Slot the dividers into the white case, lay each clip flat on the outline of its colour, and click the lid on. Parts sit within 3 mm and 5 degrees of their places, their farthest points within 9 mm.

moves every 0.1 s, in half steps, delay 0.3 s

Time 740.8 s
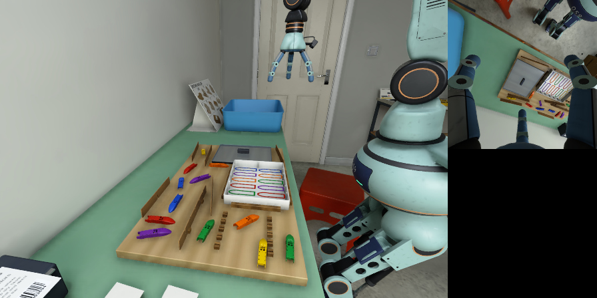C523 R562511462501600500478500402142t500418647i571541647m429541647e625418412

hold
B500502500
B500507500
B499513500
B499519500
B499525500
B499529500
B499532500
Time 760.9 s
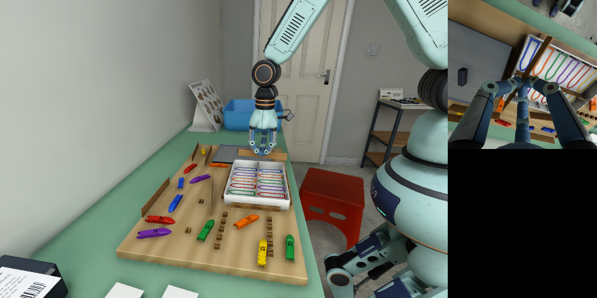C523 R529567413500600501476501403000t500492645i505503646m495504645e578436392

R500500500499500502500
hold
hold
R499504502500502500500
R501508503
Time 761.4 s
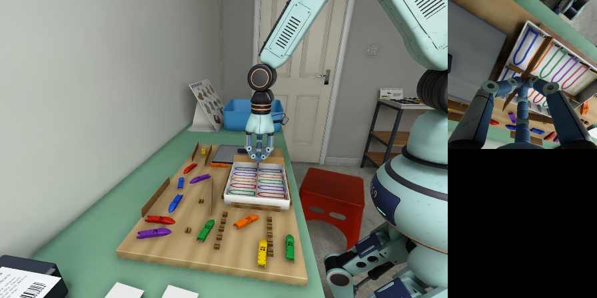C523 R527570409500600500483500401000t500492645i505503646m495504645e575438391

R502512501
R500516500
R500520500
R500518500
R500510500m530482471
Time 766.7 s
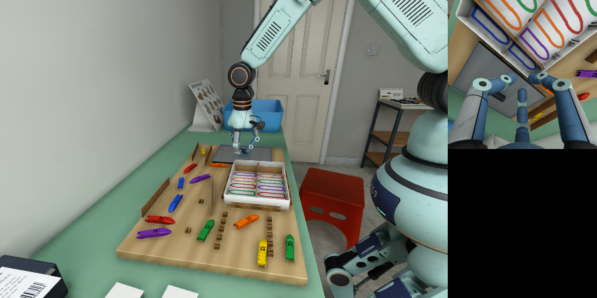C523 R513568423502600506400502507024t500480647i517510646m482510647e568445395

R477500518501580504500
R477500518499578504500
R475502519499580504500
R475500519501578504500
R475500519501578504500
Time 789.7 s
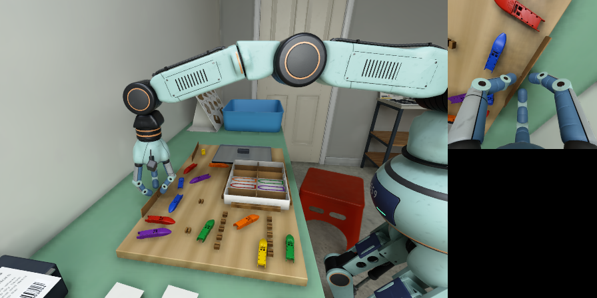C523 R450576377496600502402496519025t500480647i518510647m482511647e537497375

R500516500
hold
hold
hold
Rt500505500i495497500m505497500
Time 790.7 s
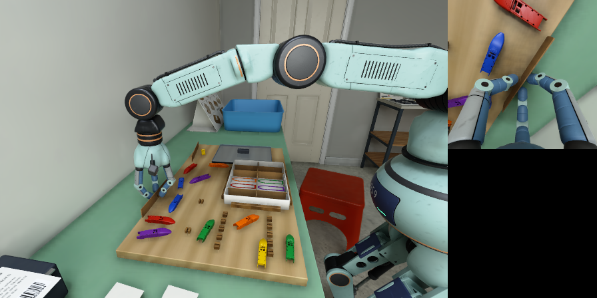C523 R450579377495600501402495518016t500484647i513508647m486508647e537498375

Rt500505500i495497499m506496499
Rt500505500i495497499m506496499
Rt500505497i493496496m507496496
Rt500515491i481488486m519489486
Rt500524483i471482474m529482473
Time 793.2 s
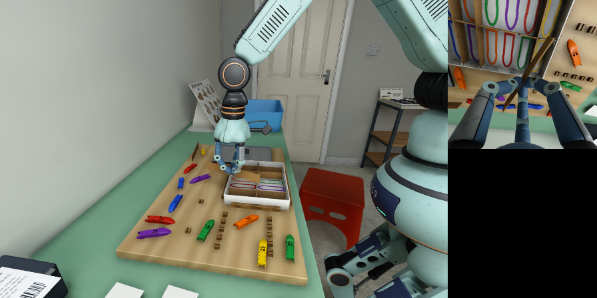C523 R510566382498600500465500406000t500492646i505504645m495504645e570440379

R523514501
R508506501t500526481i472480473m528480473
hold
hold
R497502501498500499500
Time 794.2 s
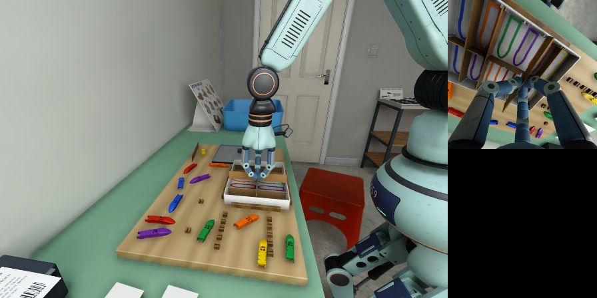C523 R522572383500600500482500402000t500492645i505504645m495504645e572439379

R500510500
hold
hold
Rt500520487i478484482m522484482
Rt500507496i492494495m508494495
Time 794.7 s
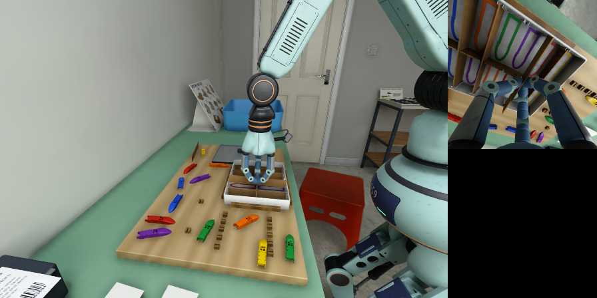C523 R522575383500600500482500402000t500492645i505504645m495504645e570440380

Rt500499500i501500500m499500500
Rt500497500i502502500m497501500
Rt500497500i502502500m497501500
hold
Ri501500500
Rt500501500m499500500
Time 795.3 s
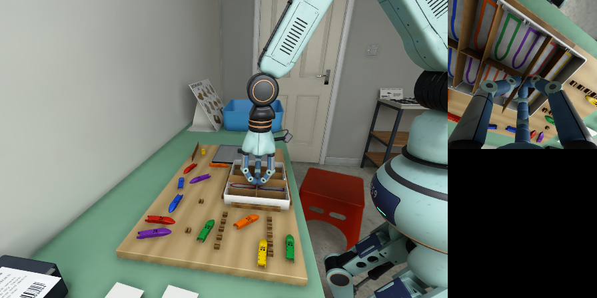C523 R522575383500600500482500402004t500489646i508506646m493505646e570440380

hold
R500488500m499500500
R500474500
R500466500
R500470500i501500500m499501500
R501482504505498498500t500499500i502501500m498501500
R501494509510498497500t500498500i503501500
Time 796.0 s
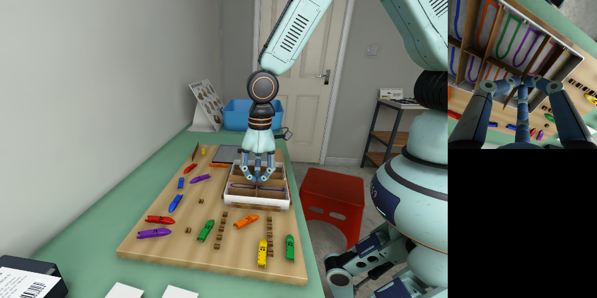C523 R522572383500600500482500402006t500489646i508506646m491506646e571439379

R501500509511500498500i503501501m498501501
R501502509511500498500m498500501
R501510504t500499501
R502516501
R502520501
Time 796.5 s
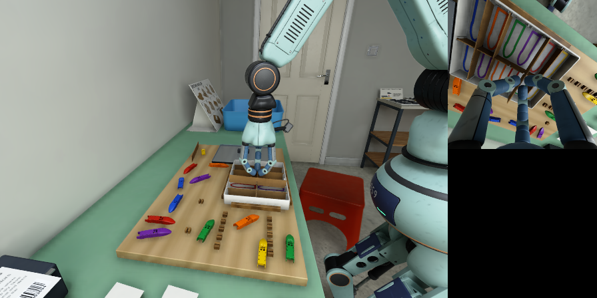C523 R522568385502600507482507402010t500487646i511507646m489507646e573437378

R500520500
R500522500
R500522500m499501500
R500524500
R499522502i501501501
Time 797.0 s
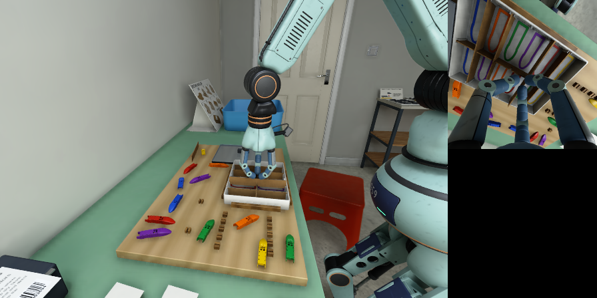C523 R522572385502600508483509402011t500486647i511506646m489506646e570439378

R499516502i502501501m499501501
hold
hold
R498490506t500493499i508505502m492505502
R492470512502504501500t500492499i509506502m491506502
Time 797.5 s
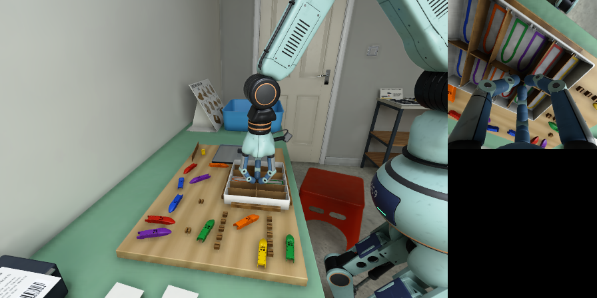C523 R522575385502600508483509402010t500486647i511506645m489506645e569441378

R470464538501518503500t500494500i506504501m494504501
R448468567501532504500i501501500m499501500
R433484583500546506500t500501500i499499499
R430494586500554506500t500501500i498499499m501499499
R430498586500556506500
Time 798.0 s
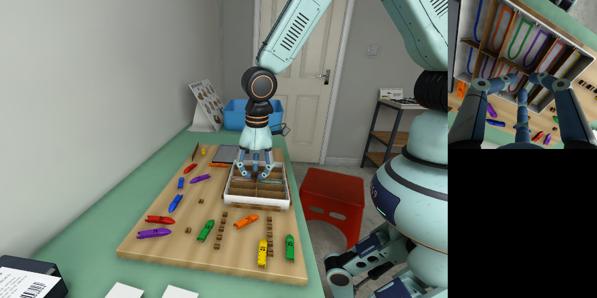C523 R518569391502600509473509404027t500479646i519511647m482511647e570440382

R430498588501558509500
R432500587501556509500
R430500586499556508500
R430500588499558508500
R430500586499558508500
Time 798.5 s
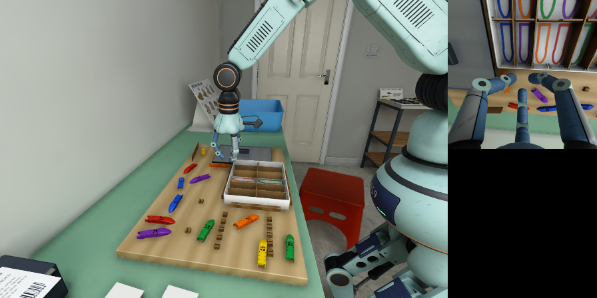C523 R499567414500600508429506430024t500480647i517510646m483510646e561451392

R430504586499556508500
R432508587499556508500
R433518583499552508500
R439528574500544506500
R454536554501526504500
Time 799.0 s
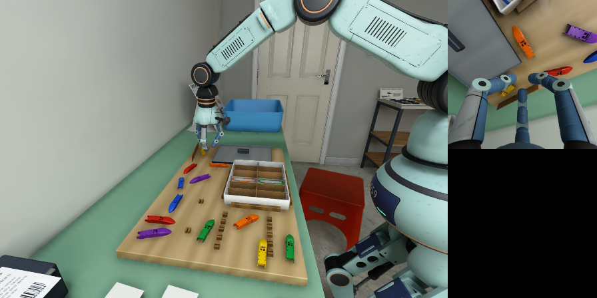C523 R481568436498600507404500471024t500480647i517510646m483510646e554466402

R471536535501510504500
R486520516
hold
R498498499502500501500
hold
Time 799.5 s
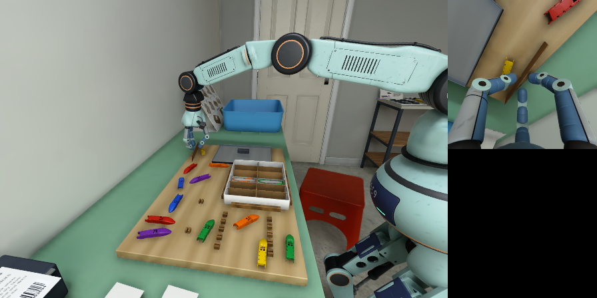C523 R467576453496600507400496504024t500480647i517510646m483510646e546496412

hold
R498508499
R499516497499500502500
R499518497
R500512500
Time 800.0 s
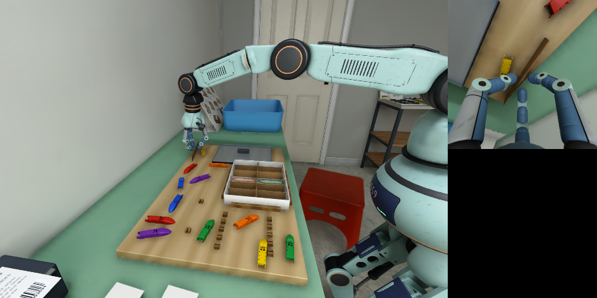C523 R467576453496600508400496504024t500480647i517510646m483510646e546496412

R500508500
hold
hold
Rt500505500i496497500m504498500
hold
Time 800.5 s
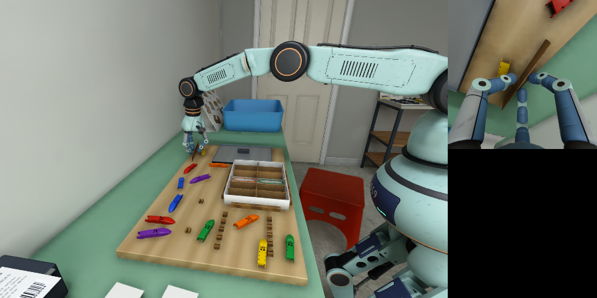C523 R467579453495600508400495505024t500480647i517510646m483510646e546497412

Rt500505500m504498500
Rt500505500i496498500m504498500
Rt500505500i496498500m504498500
Rt500505500i496498500m504497500
Rt500505500i496497500m504497500
Rt500505500i496497500m504497500
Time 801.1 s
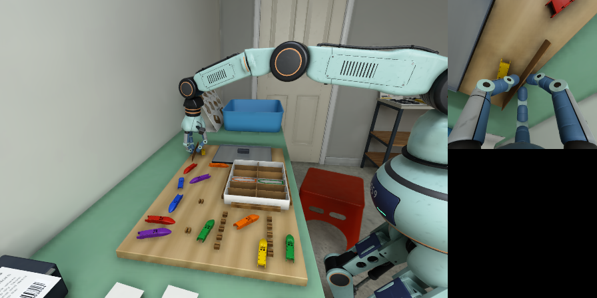C523 R467579453495600508400495505013t500487647i513507647m487508646e546497412

Rt500500499i499500500m505497500
Rt500499499m505497499
Rt500502499i498499499
Rt500514494i485491491m514492491
Rt500524487i474484480m524485480
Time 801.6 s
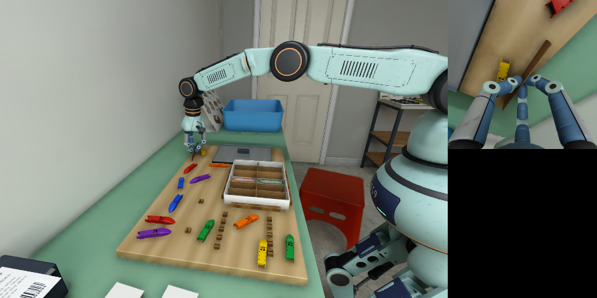C523 R467579453495600508400495505006t500490647i510506647m491506648e546497412

Rt500530480i467480470m532481469
Rt500528480i470481471
Ri471481472m530481471
hold
Rm529480471
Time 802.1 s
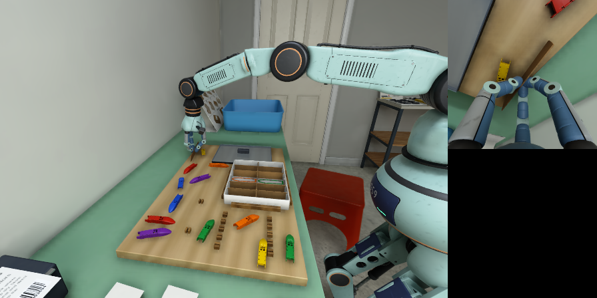C523 R467579453495600508400495505000t500493646i505505645m495505646e546497412

hold
R500496500
R500478500
R503456497500496500500
R520440479500486500500
R542436457499474497500
R562454437499458496500
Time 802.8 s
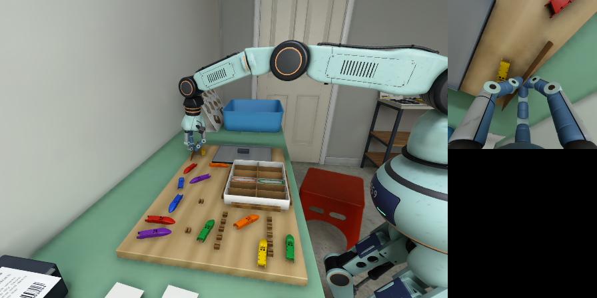C523 R467576453495600508400495504000t500493646i505505645m495505646e546494411

R572478425501446496500
R576492420501442496500
R579498419499442496500
R579500419499442496500
R577500418499442496500
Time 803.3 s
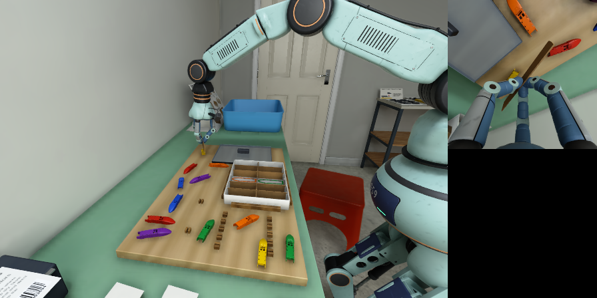C523 R479565440494600507404496474000t500493646i505505645m495505646e554466404

R579502419499440496500
R579502417501440496500i471480472m528479472
R579502419501442498500
R577502418501442498500
R573508423501446496500
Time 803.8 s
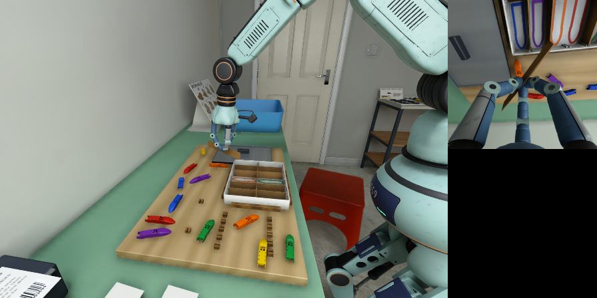C523 R502565416494600504437499423000t500493646i505505645m495505646e568443391

R569516429499454497500
R552522446499472497500
R533522465501488498500
R517514482
R504504495498500499500
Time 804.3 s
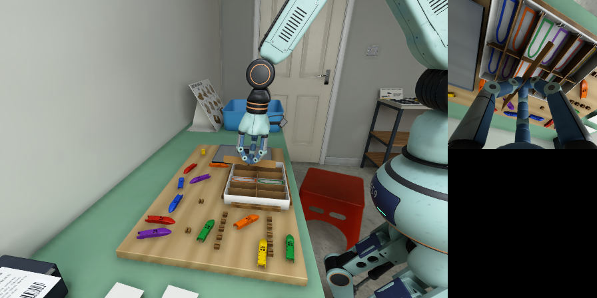C523 R522567395493600501480500402000t500493646i505505645m495504646e577435384

hold
R500500500
hold
R500500500502498501500
R497504501502496501500
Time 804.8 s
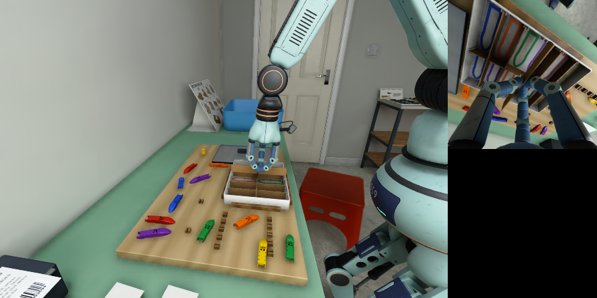C523 R525570392494600501483500401000t500493646i505505645m495504646e576435383

R498512499t499528480i472480473m528479473
R498518499
R500520500
R500520500
hold
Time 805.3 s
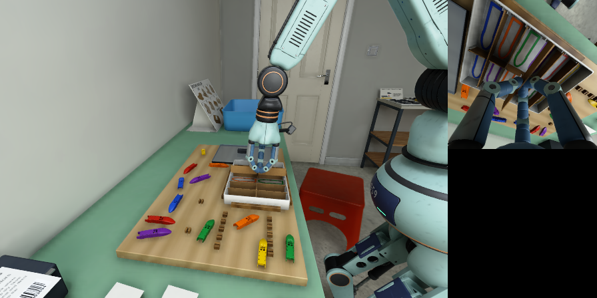C523 R525571392494600502485501401000t500493646i505505645m495504646e575437383

R500506500
hold
hold
Rt499522485i478484481m522484481
Rt500508496i492494495m508494495
Rt500499500i501500500m499500500
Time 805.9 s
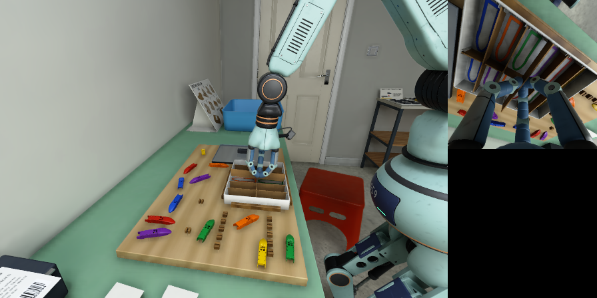C523 R525574392493600502485501401000t500493646i505505645m495504646e573438383

Rt500497500i502501500m497501500
Rt500496500i504502500m496502500
hold
Rt500498500i503501500
hold
R500498500t500499500m499500500
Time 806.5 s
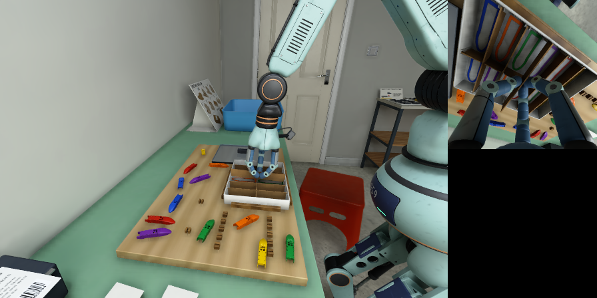C523 R525575392494600502485501401005t500489647i508507646m492506646e573438383

R500486500t500499500i501500501m498500500
R500472500t500499500i502500501
R502468501t500499500
R500470500
R497482503504502495500
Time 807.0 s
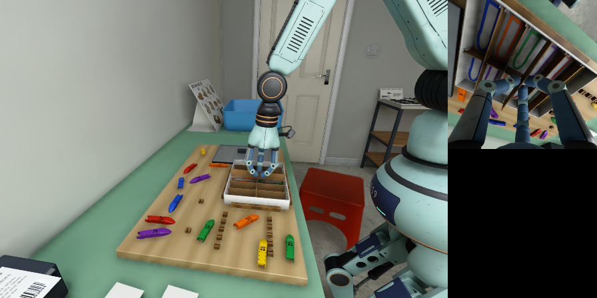C523 R525572392494600502485501401010t500487647i511508646m489507646e575436383

R494494506508502490500
R493502508508504488500
R494502511508504490500
R497508508506502494500
R499516502
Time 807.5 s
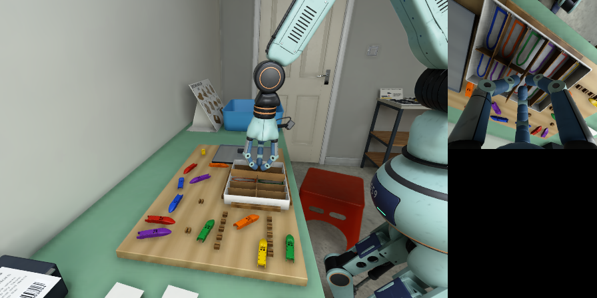C523 R525568393498600505484505401012t500487647i512507647m488507646e577435382

R498520499
R500520500
R502522501m499500501
R500524500
R500524500i502500501
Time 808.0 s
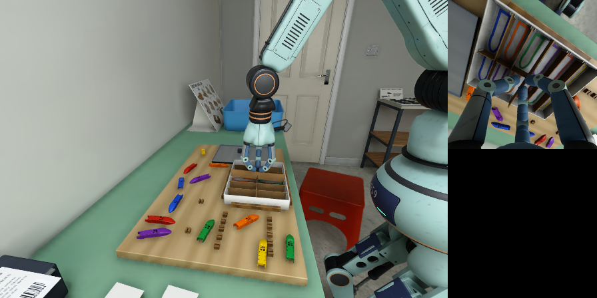C523 R524571394502600509482509402011t500487647i512507646m489507646e573438382

R502524501
R502516501i503500501m498501501
hold
Ri503501502
R501512503m497502502
